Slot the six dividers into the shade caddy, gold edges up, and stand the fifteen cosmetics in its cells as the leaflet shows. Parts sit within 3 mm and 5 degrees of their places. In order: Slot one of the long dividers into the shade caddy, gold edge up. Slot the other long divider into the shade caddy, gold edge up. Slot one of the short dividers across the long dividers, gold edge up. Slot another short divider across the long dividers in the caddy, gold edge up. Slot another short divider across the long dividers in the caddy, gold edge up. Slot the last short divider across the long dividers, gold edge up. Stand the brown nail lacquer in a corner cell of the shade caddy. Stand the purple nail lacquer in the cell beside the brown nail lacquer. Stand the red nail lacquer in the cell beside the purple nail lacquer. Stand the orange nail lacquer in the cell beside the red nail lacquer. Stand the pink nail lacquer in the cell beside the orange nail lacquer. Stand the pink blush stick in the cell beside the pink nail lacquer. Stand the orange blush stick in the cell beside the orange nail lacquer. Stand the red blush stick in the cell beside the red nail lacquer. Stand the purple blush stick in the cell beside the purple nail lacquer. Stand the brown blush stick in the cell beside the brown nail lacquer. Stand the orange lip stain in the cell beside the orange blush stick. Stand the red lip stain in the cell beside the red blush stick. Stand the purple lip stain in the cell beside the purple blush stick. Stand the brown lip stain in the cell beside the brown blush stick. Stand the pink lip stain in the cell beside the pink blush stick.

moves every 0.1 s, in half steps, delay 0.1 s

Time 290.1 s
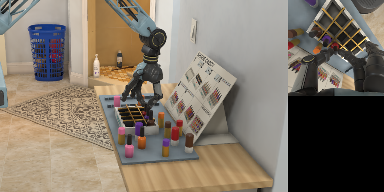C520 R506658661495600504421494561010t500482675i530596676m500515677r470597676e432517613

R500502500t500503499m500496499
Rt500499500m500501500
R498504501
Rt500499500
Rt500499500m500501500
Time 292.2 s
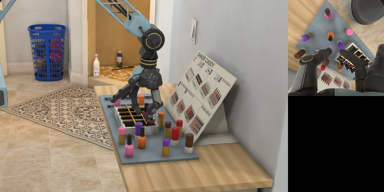C520 R503649615495600504421493560022t500476676i530624658m500521678r470623658e417510590

R496520464
R499512483
hold
hold
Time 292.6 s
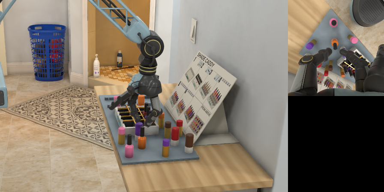C520 R502653606495600504421493560022t500476676i530624657m500521678r470624657e417512586

hold
R500524500
R500544500t500502500m500499501
R500544500t500506500m500496501
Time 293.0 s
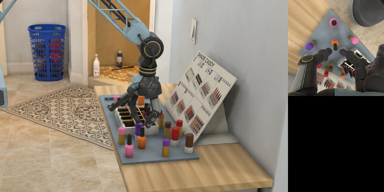C520 R502656606495600504421493560022t500476676i530624657m500521678r470624657e418513586

R500522500m500496500
R498506501500500500500t500505500m500494500
R500502500t500502499m500496499
Rt500505498i500496503m500491497r500496504
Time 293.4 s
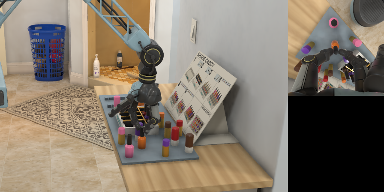C520 R502660606495600504421493561013t500481676i530624657m500517678r470624657e421516585

R500496500t500510496i500493506m500485494r500493506
R498478501t500511496i500493506m500483493r500493506
R500456503t500511496i500492506m500483493r500492506
R499428508t500511496i500492506r500492506
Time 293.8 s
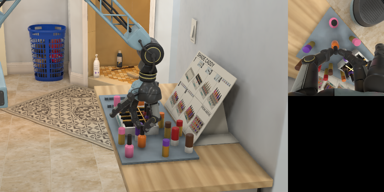C520 R502657606495600504421493561010t500482675i530618663m500515678r470618663e420515585

R501412520i500492506r500492506
R501414546i500492505r500492505
R501426571i500492505r500492505
R502440588i500492505r500492505
